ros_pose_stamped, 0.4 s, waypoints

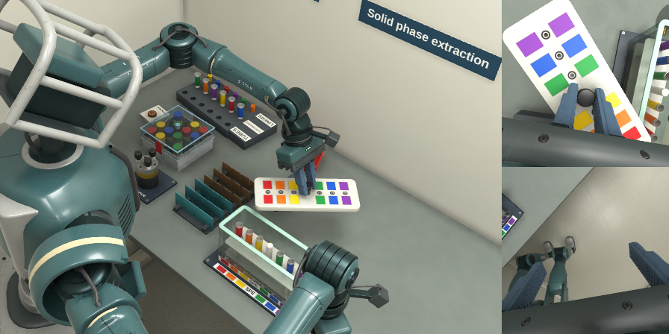R 382 -380 276, 0 0 -100, 0 -100 0, 110. L 558 52 184, 16 -31 -94, -88 -47 0, 21. Base. Camera 59 -855 1188, 27 68 -68, 95 -32 6
right_pose: {position: {x: 0.3815, y: -0.3803, z: 0.2764}, orientation: {x: 1.000, y: 0.000, z: 0.001, w: 0.002}}
right_gripper: {position: 0.1100}
left_pose: {position: {x: 0.5575, y: 0.0515, z: 0.1842}, orientation: {x: 0.844, y: -0.506, z: 0.150, w: 0.091}}
left_gripper: {position: 0.0209}
base: {forward: 0.0000, left: 0.0000, turn_left: 0.000}

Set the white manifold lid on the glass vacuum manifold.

right_pose: {position: {x: 0.3815, y: -0.3804, z: 0.2766}, orientation: {x: 1.000, y: 0.000, z: 0.001, w: 0.002}}
left_pose: {position: {x: 0.4784, y: -0.0104, z: 0.1882}, orientation: {x: 0.691, y: -0.701, z: 0.124, w: 0.126}}
left_gripper: {position: 0.0000}
base: {forward: 0.0001, left: -0.0001, turn_left: 0.000}
